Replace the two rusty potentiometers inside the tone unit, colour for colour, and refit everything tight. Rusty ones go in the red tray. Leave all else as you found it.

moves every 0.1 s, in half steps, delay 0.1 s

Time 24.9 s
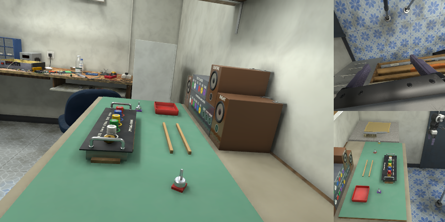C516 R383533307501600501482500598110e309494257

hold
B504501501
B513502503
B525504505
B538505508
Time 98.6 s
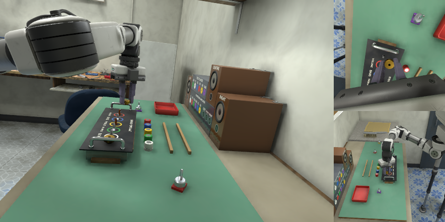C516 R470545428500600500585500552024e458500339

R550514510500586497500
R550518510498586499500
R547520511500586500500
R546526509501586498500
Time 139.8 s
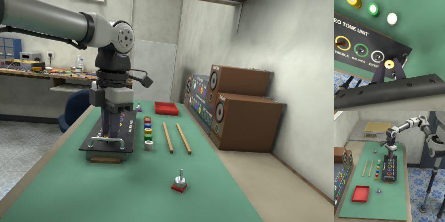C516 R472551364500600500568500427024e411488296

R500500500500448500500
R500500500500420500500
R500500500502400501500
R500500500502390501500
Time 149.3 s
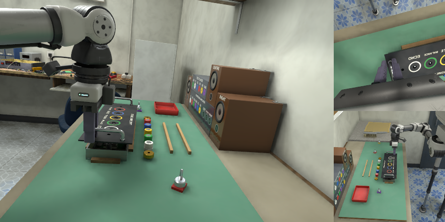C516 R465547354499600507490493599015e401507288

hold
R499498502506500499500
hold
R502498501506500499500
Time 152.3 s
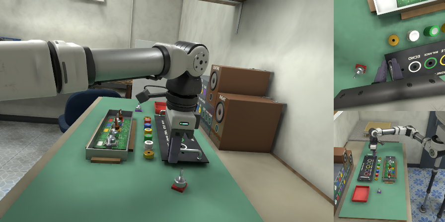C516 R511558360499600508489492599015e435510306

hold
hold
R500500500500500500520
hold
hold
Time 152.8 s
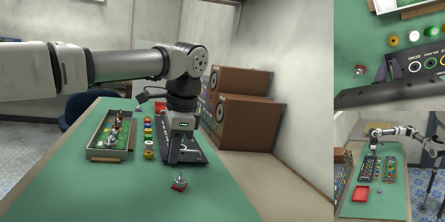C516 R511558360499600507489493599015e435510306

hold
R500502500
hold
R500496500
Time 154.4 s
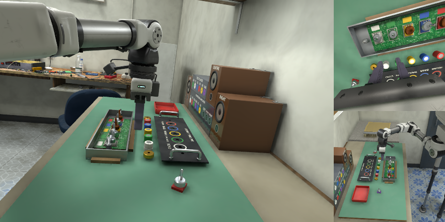C516 R485547381501600500489500599035e434500306

R427504563e514482518
R447516547
R473532522
R495540506
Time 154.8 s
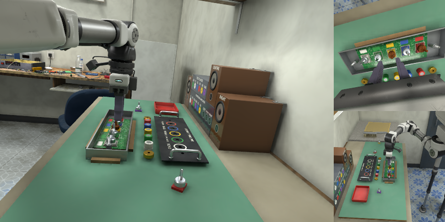C516 R470548394500600499489501599035e437497309

R500536500
R500528500
R500518500
R501510498
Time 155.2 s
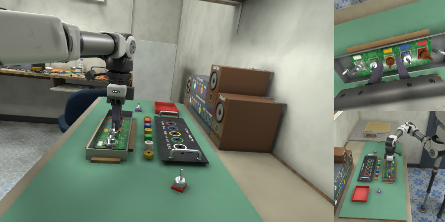C516 R469556395500600500489500599035e438501309

R500504500
hold
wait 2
R500500500500500500465
hold
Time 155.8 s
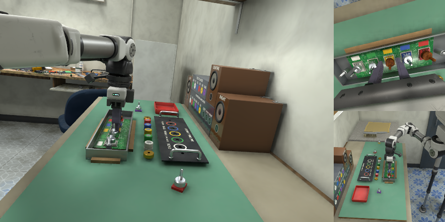C516 R469557395500600500489500599035e438502309

hold
hold
hold
hold
R501498496
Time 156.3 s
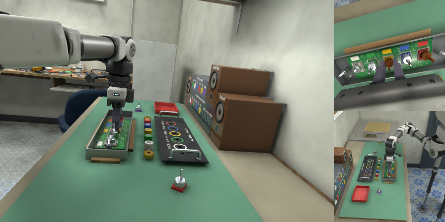C516 R469557395500600500488500599021e438502309

R501496496
R501492496
R501486496
R501484498
R500494500
hold
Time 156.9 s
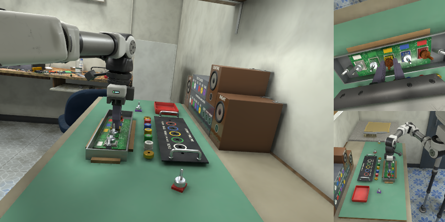C516 R469555395500600500489500599021e438501309

hold
hold
R500486500
R500476500
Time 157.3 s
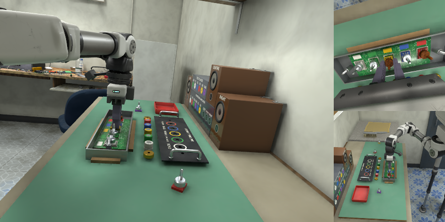C516 R469555395500600500489500599021e438501309

R500478500
R502486501
R504480511
R511470526
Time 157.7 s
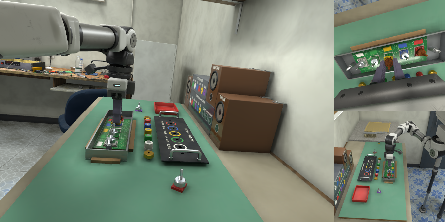C516 R469550395500600500489500599021e437499310

R521470548
R531476571
R539484587
R543492593
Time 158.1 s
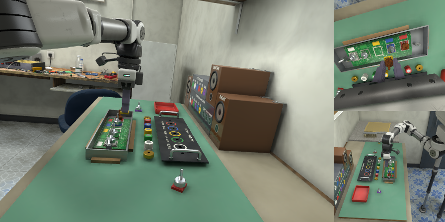C516 R474544407499600500489500599021e444495319

R543496595
R543500595
R543502595
R543504595
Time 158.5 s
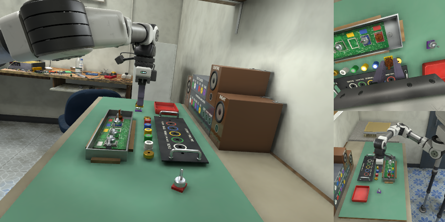C516 R483544427499600499489500599021e456493338

R542506597
R543510595
R543510595
R543512595
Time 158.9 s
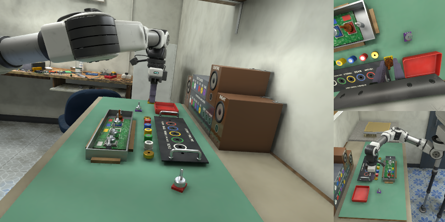C516 R492545448499600499489501599021e463494359

R543514595
R543514593
R539514587
R535514579
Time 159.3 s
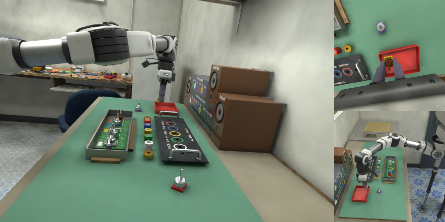C516 R500548468499600499489501599021e464497382

R529516562
R522514544
R513508522
R505502506501500498500
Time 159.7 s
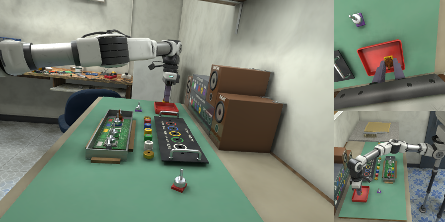C516 R506551480499600499489501599021e461500400

R501500498
hold
hold
hold
hold
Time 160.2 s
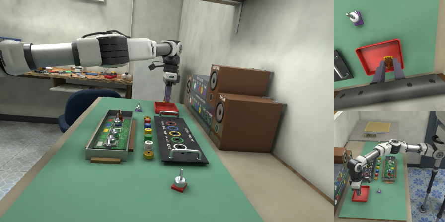C516 R506551480500600500489500599021e461501401

hold
R497514500
R493528500
R496532499
R497526500
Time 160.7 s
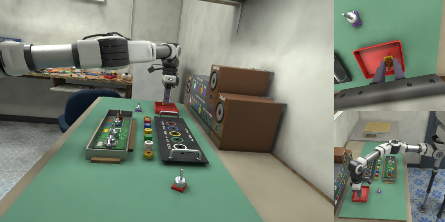C516 R505555480500600500489500599021e462502400

R498520499
R498512499
R500506500
hold
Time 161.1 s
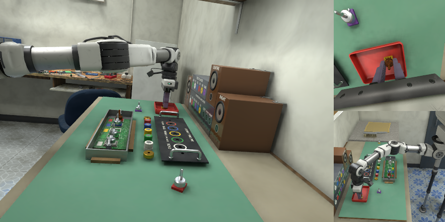C516 R505558480500600500489500599021e462504399

hold
hold
R500498500500500500514
hold
R500500500
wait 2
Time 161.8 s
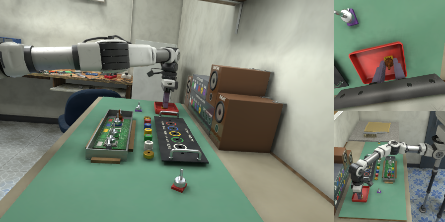C516 R505558480500600500489500599029e462504399

hold
R500494500
R500482500
R500464500
